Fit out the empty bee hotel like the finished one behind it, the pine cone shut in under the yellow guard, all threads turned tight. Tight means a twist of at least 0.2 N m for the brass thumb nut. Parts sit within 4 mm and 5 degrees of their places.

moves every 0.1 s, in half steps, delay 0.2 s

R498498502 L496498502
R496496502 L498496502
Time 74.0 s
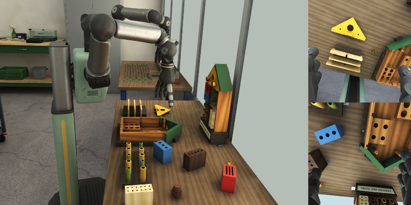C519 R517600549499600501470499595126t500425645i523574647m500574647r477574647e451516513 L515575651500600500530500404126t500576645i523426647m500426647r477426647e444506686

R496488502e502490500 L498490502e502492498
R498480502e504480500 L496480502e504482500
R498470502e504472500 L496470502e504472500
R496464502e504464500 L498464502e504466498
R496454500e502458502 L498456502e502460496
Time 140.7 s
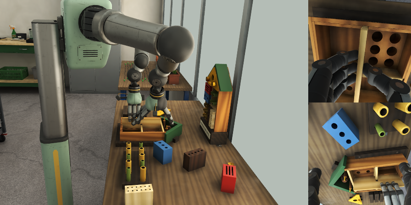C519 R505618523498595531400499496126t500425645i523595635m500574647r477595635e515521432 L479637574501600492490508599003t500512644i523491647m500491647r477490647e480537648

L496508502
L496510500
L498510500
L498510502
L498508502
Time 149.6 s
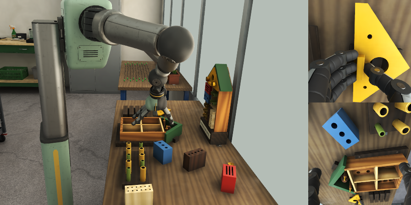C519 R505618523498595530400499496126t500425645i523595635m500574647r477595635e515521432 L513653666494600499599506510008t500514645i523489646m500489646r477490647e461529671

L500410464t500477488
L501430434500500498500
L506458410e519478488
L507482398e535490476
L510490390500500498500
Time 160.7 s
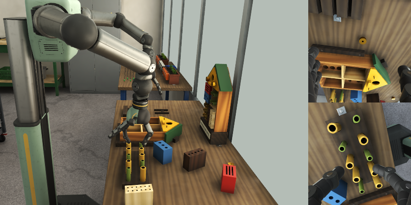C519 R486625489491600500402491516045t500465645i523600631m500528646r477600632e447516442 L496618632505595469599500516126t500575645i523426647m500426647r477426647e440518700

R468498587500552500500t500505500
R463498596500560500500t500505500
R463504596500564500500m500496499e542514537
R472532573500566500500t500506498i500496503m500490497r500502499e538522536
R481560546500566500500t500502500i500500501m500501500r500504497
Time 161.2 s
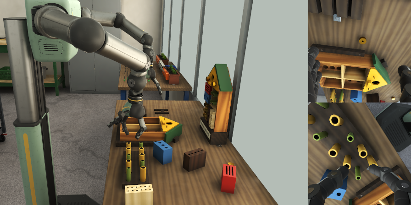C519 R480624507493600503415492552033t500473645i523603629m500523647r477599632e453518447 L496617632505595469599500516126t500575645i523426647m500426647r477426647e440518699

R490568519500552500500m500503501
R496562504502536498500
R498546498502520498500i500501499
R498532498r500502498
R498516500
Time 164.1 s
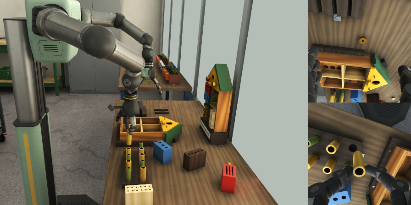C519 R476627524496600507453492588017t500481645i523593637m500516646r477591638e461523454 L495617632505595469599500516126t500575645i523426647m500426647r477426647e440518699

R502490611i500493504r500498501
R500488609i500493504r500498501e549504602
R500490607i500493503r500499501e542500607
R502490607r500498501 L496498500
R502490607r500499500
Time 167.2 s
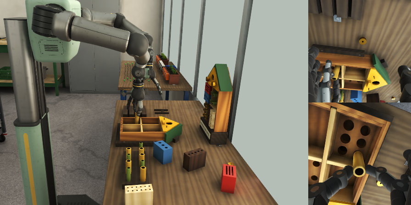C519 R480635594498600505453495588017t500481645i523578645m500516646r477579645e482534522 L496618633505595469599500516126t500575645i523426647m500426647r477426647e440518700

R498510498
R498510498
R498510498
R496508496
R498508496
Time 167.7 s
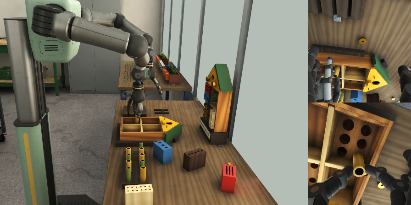C519 R480638594498600505453495588017t500481645i523578645m500516646r477579645e482535523 L496618632505595469599500516126t500575645i523426647m500426647r477426647e440518699

R498508498
R498508500
R498508498
R498508498
hold
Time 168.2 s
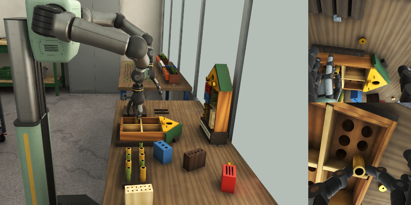C519 R480641594498600505453495588017t500481645i523578645m500516646r477579645e481537523 L496618632505595469599500516126t500575645i523426647m500426647r477426647e440518699

hold
hold
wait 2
R498498498500498500500t500506498m500492497
Rt500499500m500499500
Rm500501500
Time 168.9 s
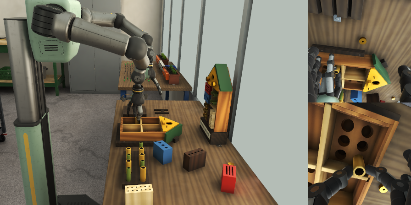C519 R480642594498600505453495588017t500481645i523578645m500516646r477579645e481538523 L496618632505595469599500516126t500575645i523426647m500426647r477426647e440518699

Rt500499500
Rt500499500m500501500
Rt500499500i500502499m500501500r500502499
Rt500495500m500504500
R498496498t500496500
R498478498t500497500i500507497r500507496
R499460492t500499500i500515492m500502500r500514492
R499450470500496500500i500514492r500514492
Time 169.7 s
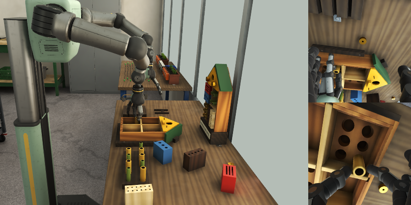C519 R480642594498600505452495588026t500477645i523579644m500520647r477580644e481537523 L496618632505595469599500516126t500575645i523426647m500426647r477426647e440518699

R499452441500492500500i500513491r500513491e512464445
R497470415502490502500i500510492e509470421
R495490399502490502500i500508494r500506494
R496500391500490502500i500505496r500504497
R496500391500490500500i500503498r500504496
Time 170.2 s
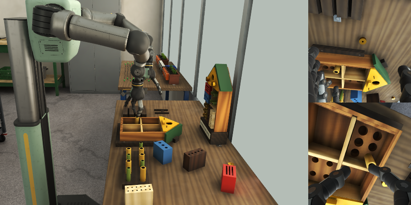C519 R480632583498600505448495585029t500476645i523597633m500522647r477597634e484530511 L496618633505595469599500516126t500575645i523426647m500426647r477426647e440518700

R498498393500490500500
R498498393500492502500r500503497e475482403
R496500391500492502500e469478404
R496500393500490500500
R498500393500490500500
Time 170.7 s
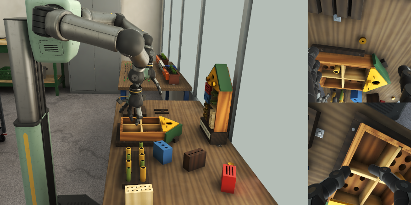C519 R479632554496600505441494580029t500476645i523603629m500522647r477601630e479527484 L496617632505595469599500516126t500575645i523426647m500426647r477426647e440518700

R498498393500490502500
R498498393502490502500
R496500395500490500500
R496506395500490500500e439486431
R496512407500492500500e448492448
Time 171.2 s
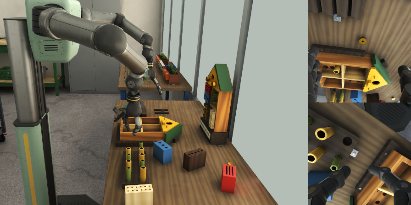C519 R478632525495600505434492574029t500476645i523603629m500522647r477602629e465523459 L496617632505595469599500516126t500575645i523426647m500426647r477426647e440518700

R499530441500494500500e474504477
R498548478500494500500
R500546498
R498534502
R498516502
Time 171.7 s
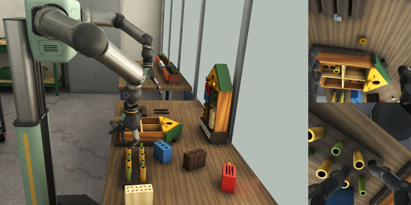C519 R478638506494600506428492569029t500476645i523603629m500522647r477602629e454522448 L495617632505595469599500516126t500575645i523426647m500426647r477426647e440518699

hold
R498498500500500500500
hold
hold
hold
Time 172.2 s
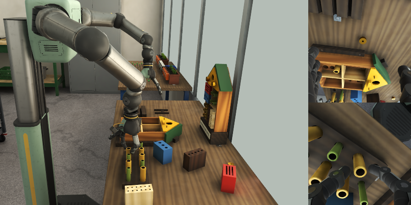C519 R477643506494600505428492569029t500476645i523603629m500522647r477602629e455525449 L496617632505595469599500516126t500575645i523426647m500426647r477426647e440518700

hold
R498498502
R498498504
hold
hold
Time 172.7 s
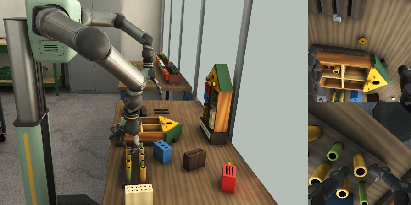C519 R478643506494600505428492569029t500476645i523603629m500522647r477602629e455525449 L496617632505595469599500516126t500575645i523426647m500426647r477426647e440518699

hold
Rt500504500m500496500
Rt500507500m500492500
Rt500510500m500489500
Rt500505500m500494500
Rt500502499m500496498
R498496500t500505497i500498502m500490495r500497503
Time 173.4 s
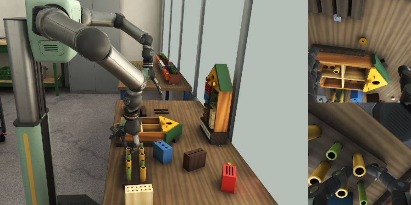C519 R478643506494600505428492569019t500480645i523603629m500517647r477602629e455525449 L496617632505595469599500516126t500575645i523426647m500426647r477426647e440518700

R498478500t500509496i500495505m500484493r500494505
R498456502t500511496i500492506m500484493
R497432508i500493506m500484494r500494505
R496420522i500494505r500494505
R494436556i500493505r500493505e530472523
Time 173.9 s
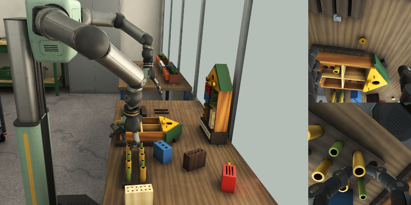C519 R478639506494600505428492569017t500481645i523598633m500515646r477598633e454523448 L496618632505595469599500516126t500575645i523426647m500426647r477426647e440518700

R492466590r500493505
R492486608
R491490612i500496502r500495503
R490490608i500496502
R488490609i500496502e559506597
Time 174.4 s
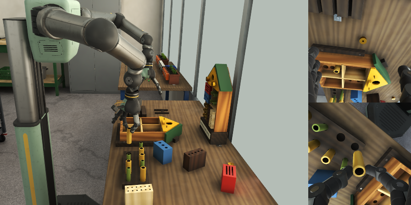C519 R477626523494600505428492569016t500481645i523589640m500515646r477589640e463519457 L496617632505595469599500516126t500575645i523426647m500426647r477426647e440518699

R488492607i500495502r500497502e553504601
R490490608e545508604
R490490608i500495502e537510605
R490492608i500496502r500500499e529508602
R492492608e522506605
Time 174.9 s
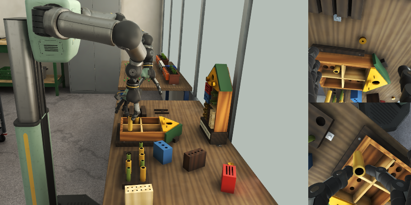C519 R475623553494600505428492569016t500481645i523582643m500515646r477584643e479521482 L496617632505595469599500516126t500575645i523426647m500426647r477426647e440518700

R490492606r500500499e515506602
R490490606r500496502e508504606
R491496598t500511496r500494503
R492526570
R494556536
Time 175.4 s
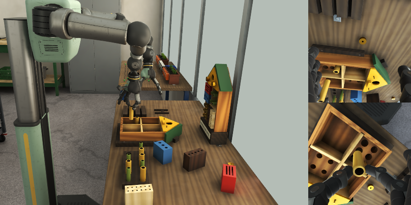C519 R473622583494600505428492569016t500481645i523578645m500515646r477583643e485522511 L496618632505595469599500516126t500575645i523426647m500426647r477426647e440518700

R497558508
R500544496
R498524496
hold
hold
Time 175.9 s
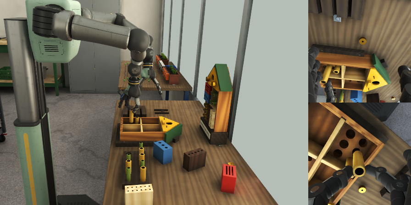C519 R473633593494600505428492569016t500481645i523578645m500515646r477578645e483530522 L496618632505595469599500516126t500575645i523426647m500426647r477426647e440519700

R498498498
hold
hold
R499498494
R499498494
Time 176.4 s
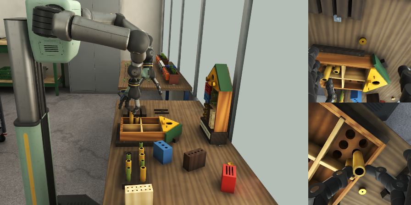C519 R473634593494600505428492569016t500481645i523578645m500515646r477578645e483531522 L496618633505595469599500516126t500575645i523426647m500426647r477426647e440519700

hold
hold
hold
R496502498498500498500
R496506500
R496510500498500498500
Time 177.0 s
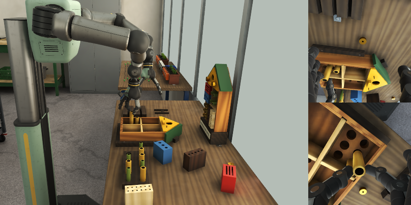C519 R473634593494600505428492569016t500481645i523578645m500515646r477578645e483531521 L496618632505595469599500516126t500575645i523426647m500426647r477426647e440519700

R498510500
R498508498
R498508498
R498508498
R498508498
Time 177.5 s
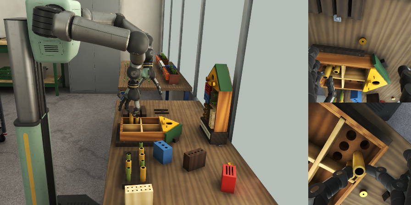C519 R472636593495600504428494569016t500481645i523578645m500515646r477578645e483532523 L496618633505595469599500516126t500575645i523426647m500426647r477426647e440519700

R498510498
R498510498
R498508496
R498508496
R498508498
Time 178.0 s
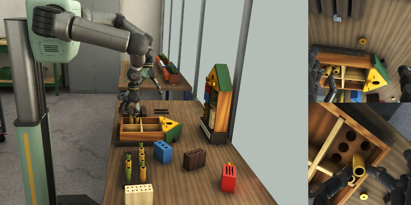C519 R472639593495600504428494569016t500481645i523578645m500515646r477578645e482534524 L496618632505595469599500516126t500575645i523426647m500426647r477426647e440519700

R498510498
R498510498
R498508498
R498504498
hold
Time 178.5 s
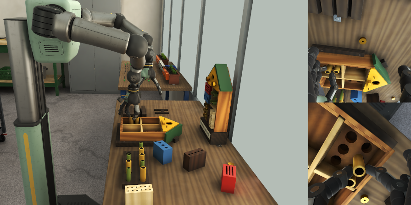C519 R472642593495600504428494569016t500481645i523578645m500515646r477578645e482536524 L496618632505595469599500516126t500575645i523426647m500426647r477426647e440519700

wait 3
R498500500
hold
hold
R496500498t500509497m500487495
Rt500503499m500495499
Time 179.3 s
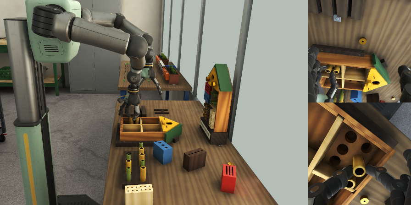C519 R472643593495600504428494569016t500482645i523578645m500515646r477578645e482536524 L496618632505595469599500516126t500575645i523426647m500426647r477426647e440519700

Rt500499500m500501500
R498500498
Rt500499500
Rt500499500m500500499
Rt500497500m500502500
R498494498t500495500m500505500
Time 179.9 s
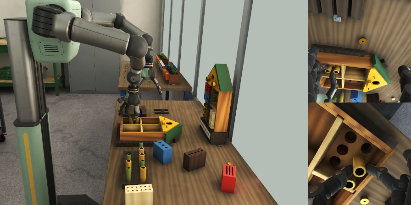C519 R472643593495600504428494569020t500480645i523578645m500517647r477578645e482536524 L496618632505595469599500516126t500575645i523426647m500426647r477426647e440519700

R498478498m500504500
R501460494t500498500i500511494m500503500r500511494e507470495
R505450470500502500500i500516491r500514492
R510452443500504500500i500519488r500514492
R515472417500504500500i500515490r500513491
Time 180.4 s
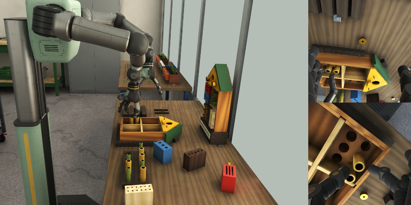C519 R473637592496600504428494569028t500476645i523583643m500522647r477583643e482533523 L496617632505595469599500516126t500575645i523426647m500426647r477426647e440518700

R521490402i500510493r500511492
R524498394500504500500i500505496r500509493
R524498394i500502498
R522498394500504502500e483484401
R522498396i500502498e478480407
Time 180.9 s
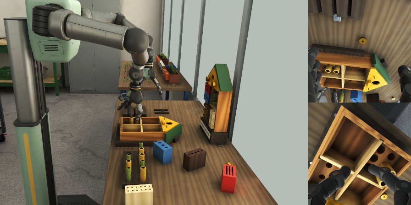C519 R478632568496600504430494572029t500476645i523601631m500522647r477601631e483527501 L496618632505595469599500516126t500575645i523426647m500426647r477426647e440518699

R522498396502502500500i500503497e472480410
R522500396502504500500 L498498498
R522500394
R524498394500504500500
R524498396
